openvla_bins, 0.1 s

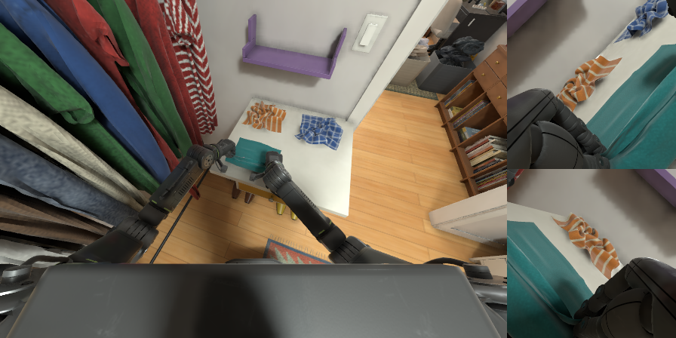R 65 -23 723, -1 24 97, 5 -97 24, 0, tips 13 34 106, 19 44 106, 4 42 106, -11 38 102, -23 40 92. L -91 -67 748, 15 29 95, -51 84 -17, 0, tips 12 -31 105, 16 -42 105, 3 -39 106, -11 -38 102, -24 -39 92. Base. Head 0 57. Camera 1457, 2 -54 -84

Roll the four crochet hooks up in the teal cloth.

128 128 128 128 128 128 0 128 128 128 128 128 128 128 128 128 128 128 128 128 128 128 128 128 128 128 128 128 0 128 128 128 128 128 128 128 128 128 128 128 128 128 128 128 128 128 128 128 128
